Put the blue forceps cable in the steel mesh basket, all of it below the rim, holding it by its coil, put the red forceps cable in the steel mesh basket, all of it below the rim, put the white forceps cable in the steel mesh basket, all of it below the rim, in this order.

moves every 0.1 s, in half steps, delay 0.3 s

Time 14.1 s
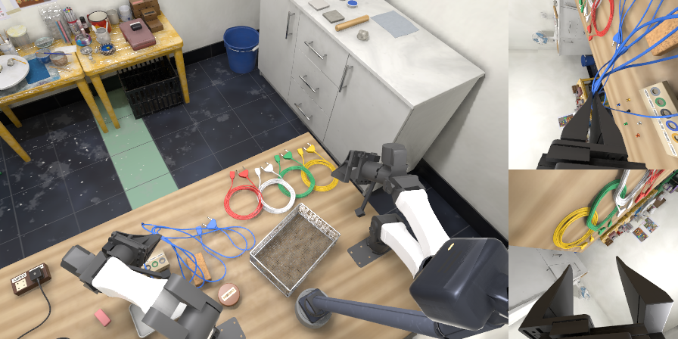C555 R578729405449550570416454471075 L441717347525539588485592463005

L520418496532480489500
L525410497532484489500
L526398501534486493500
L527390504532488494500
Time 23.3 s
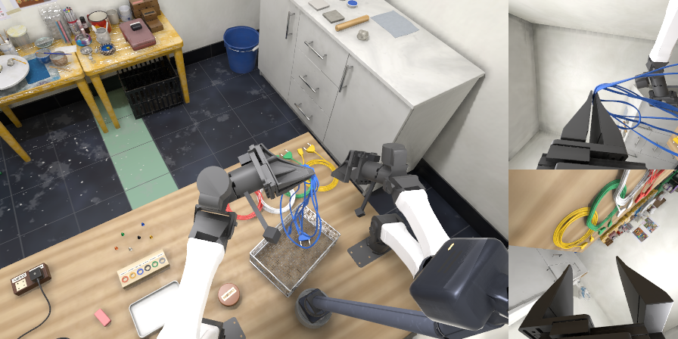C555 R578729405449550570416454471075 L530644345592483536516599506005

L539604551500512506500
L550602558498514507500
L554598561501514513500
L552592557504514520500
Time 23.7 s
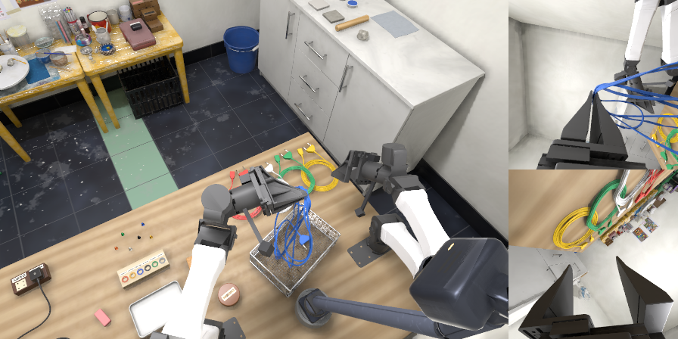C555 R578729405449550570416454471075 L533664349594487532513599503005

L546580546511514528500
L537570535514514535500
L524558518515514537500
L514548508514512535500
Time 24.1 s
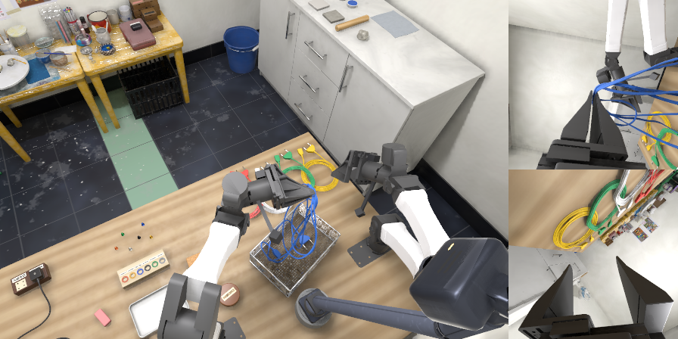C555 R578729405449550570416454472075 L542683361597497525503600502005

L509528501509510522500
hold
hold
hold
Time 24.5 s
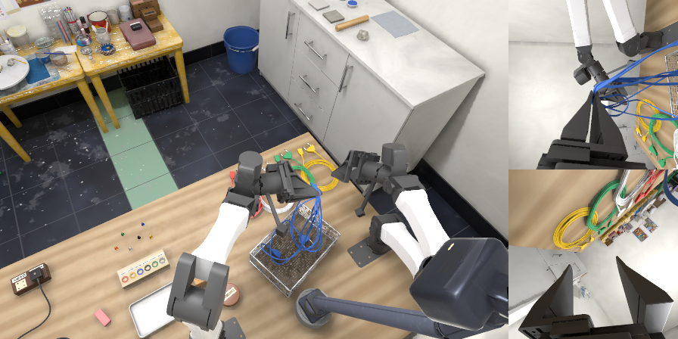C555 R578729405449550570416454471075 L546694364597519518479597511005

hold
hold
L503498503503500501500
hold
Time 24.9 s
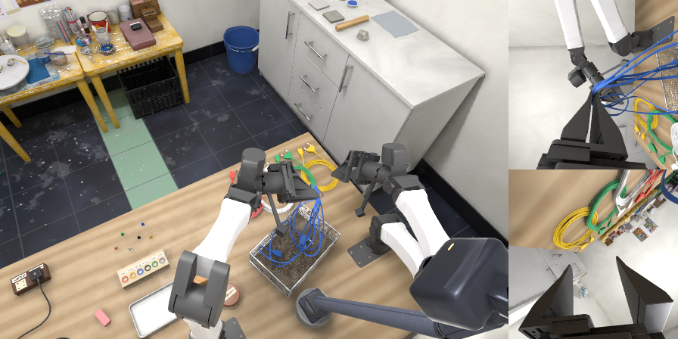C555 R578729405449550570416454471075 L546695364596520517478597511005

hold
hold
hold
hold
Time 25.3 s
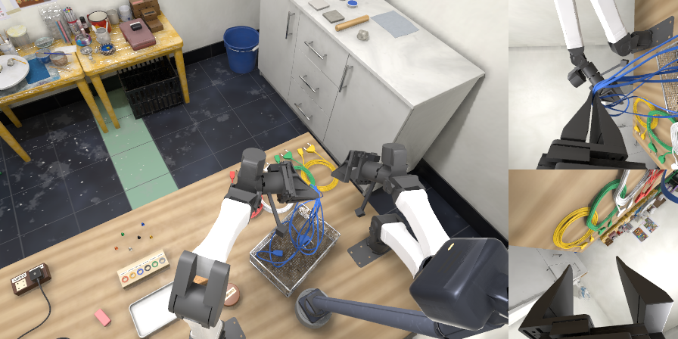C555 R578729405449550570416454471075 L546695364596521517477597511005

hold
hold
L487504499500498504500
L467514492500498511500
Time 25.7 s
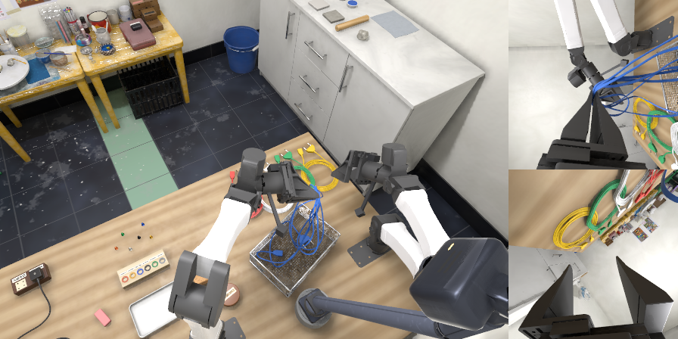C555 R578729405449550570416454471075 L546695364596521517477597511005

L446526478503502518500
L433532466508506525500
L445534457514520529500
L465530454520534529500
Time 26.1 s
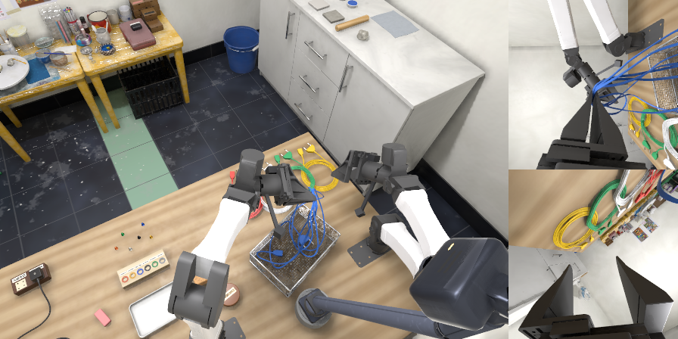C555 R578729405449550570416454472075 L541700362595528517471595510005

L483532455524544529500
L492548458525552535500
L503562452527564541500
L502572445533576545500
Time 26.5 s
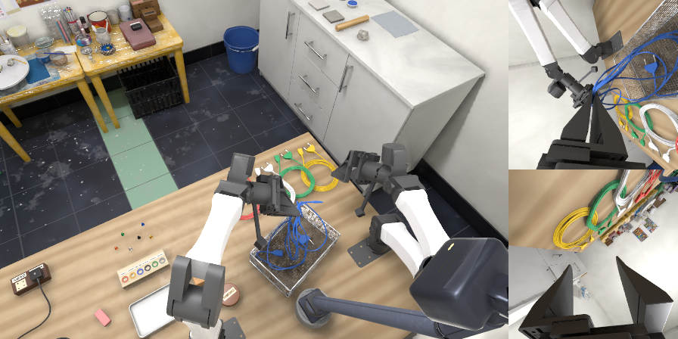C555 R578729405449550570416454471075 L533708353589545503456586526005

L487580445537582546500
L473584453542582546500
L463588467544574541500
L464592480544562535500
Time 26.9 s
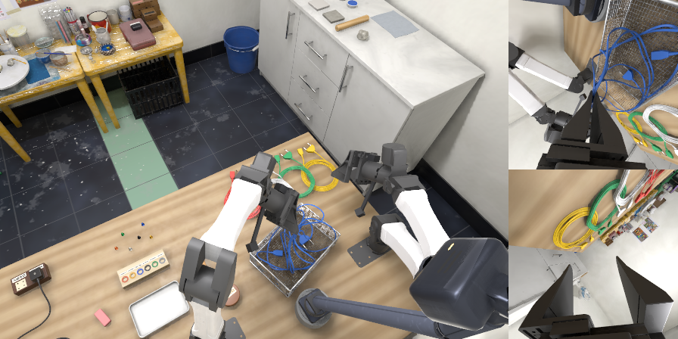C555 R578729405449550570416454472075 L532721343568570479455563563005

L473594491540544530500
L490582506539528523500
L509566524536510514500
L519554533529496508500
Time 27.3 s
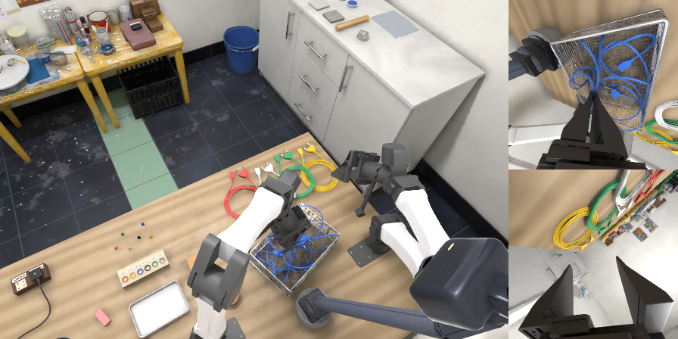C555 R578729405449550570416454471075 L526738339540589478475533591005

L519540533519488505500
L515532526512488504500
L507526512
hold
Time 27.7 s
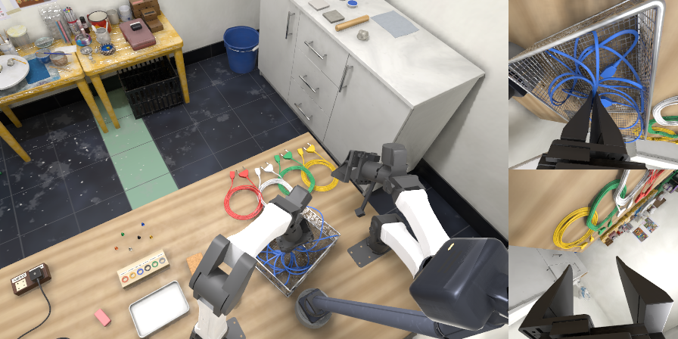C555 R578729405449550570416454471075 L529748345534594496474514596005

L499514496
hold
hold
L494510491495508510500
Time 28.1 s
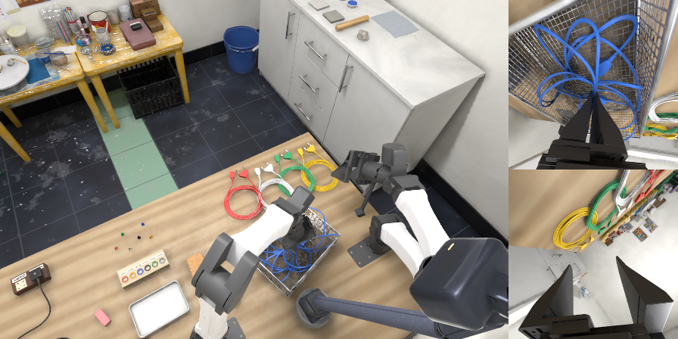C555 R578729405449550570416454472075 L530750347534594499471511595005

L489508487494518517500
L483502485491530525500
L482496488491538527500
L484496487494544522500
L483500485496546517500
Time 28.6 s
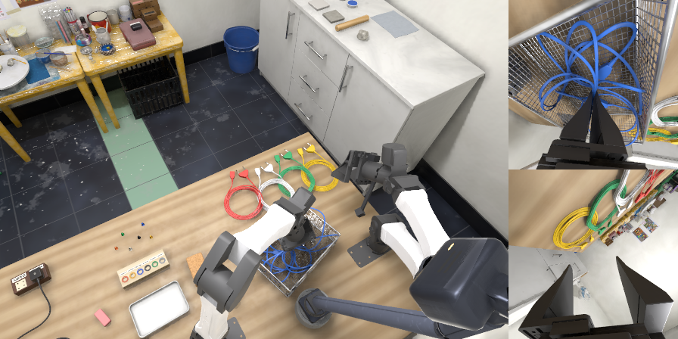C555 R578729405449550570416454471075 L528751345525597492480513597005

L483502485496550512500
L485506489497552508500
L485508489497554503500
L483512485497552503500
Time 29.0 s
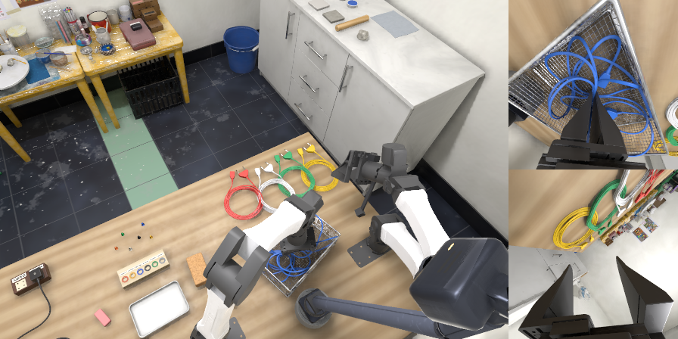C555 R578729405449550570416454472075 L525751342511598485502515599005

L482510481498544505500
L483502485500536504500
L490496491501522502500
hold
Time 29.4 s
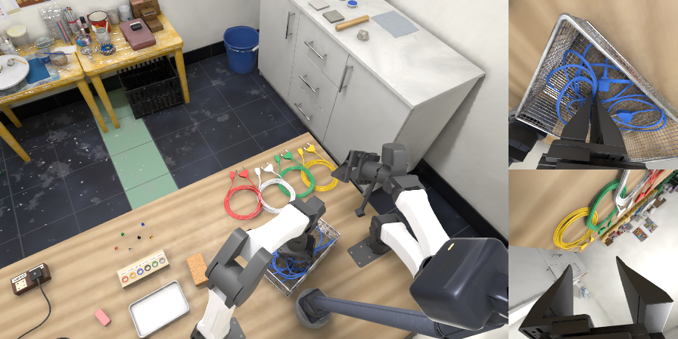C555 R578729405449550570416454471075 L522752340504598481534517593005

hold
R485500495497492497500 L494494496500504500519
R470502490493484494496
R456500485490474491500
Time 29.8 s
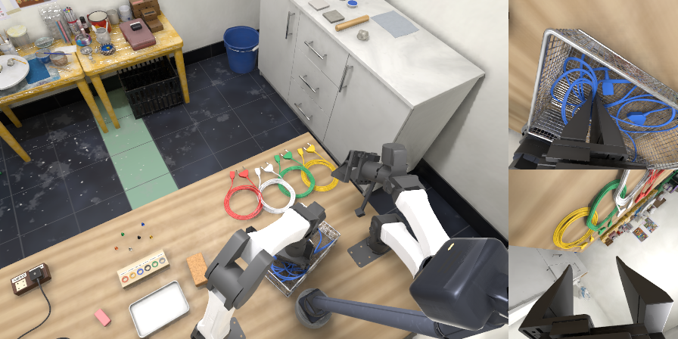C555 R578729405449550570416454471075 L521753340501598481544517588005

R444496483487466490497 L495492493501502502500
R436496480487462488500 L493470494
R433496477488462485500 L493442494
R433502472487462484500 L499406498
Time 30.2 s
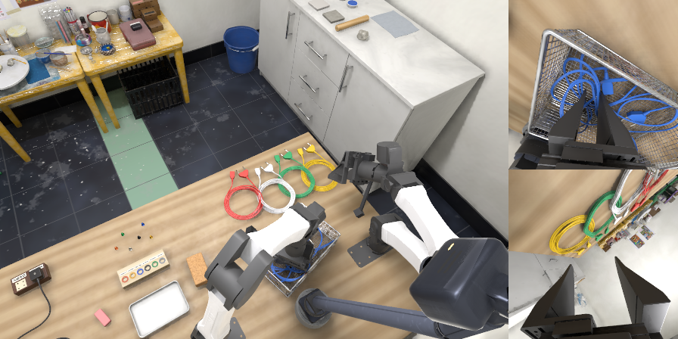C555 R572730403444555561418455465069 L521753340501598481544517588024

R432504473489462483495 L504386505503500497505
R429504472491462482500 L498390501503494490500
R426504471492462480500 L490412491500488483508
R422506470491464476500 L479440485497478475500
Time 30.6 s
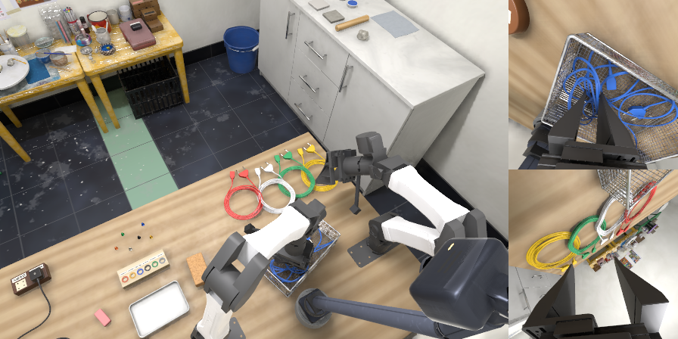C555 R559731399436565541425458449064 L520742339499598479544519588025

R419506474492464475494 L473462485495472472507
R416508471494464474500 L469476480497470469500
R412510468495466472497 L466486474495470470507
R407514465497468469500 L469490476497468471500
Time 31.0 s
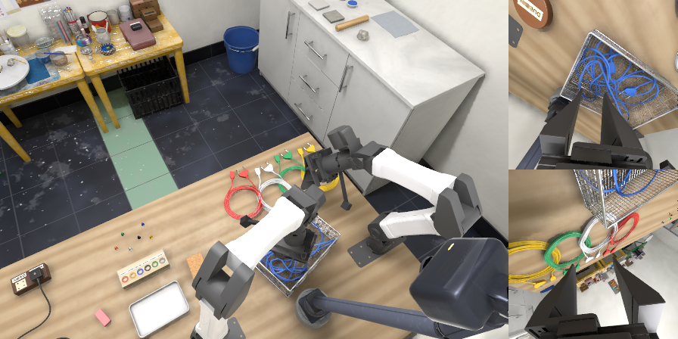C555 R544732394437574523433463435058 L518728338512597479538515591043

R403518467498468468500 L470494479497468471506
R403522467500470468500 L471496481499468470500
R403526467503472464497 L469498482502466471507
R405532466504474462500 L471500481504466471500
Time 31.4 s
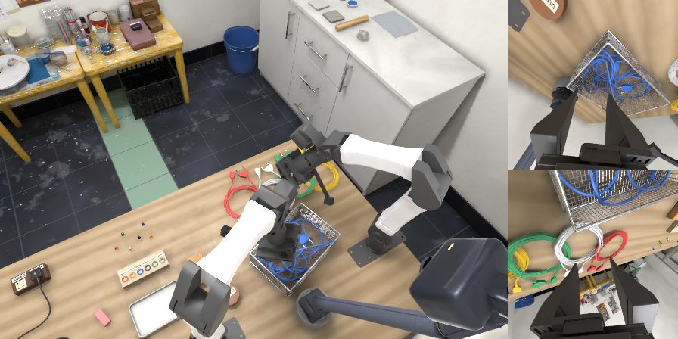C555 R527733389447584508443471423055 L512726334534592481523512597057

R408536467504476462500 L471504481504466471504
R417544468506478461500 L472506483504466473500
R426550471508478460500 L473510485504466473500
R446548476508482465500 L475512486507466474500
